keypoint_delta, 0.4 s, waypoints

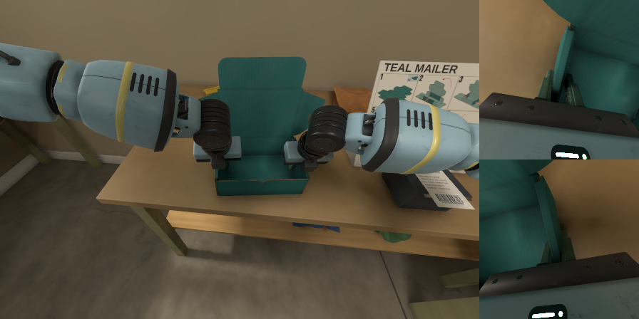R 170 414 348, -1 94 34, 100 0 3, 9. L -54 397 344, -2 94 35, 100 0 5, 22. Base. Head 0 48. Camera 438, 0 74 67, 100 0 0

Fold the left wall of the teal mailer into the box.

R499502499502500500493501500 L497500501489500498506499499 B500500499
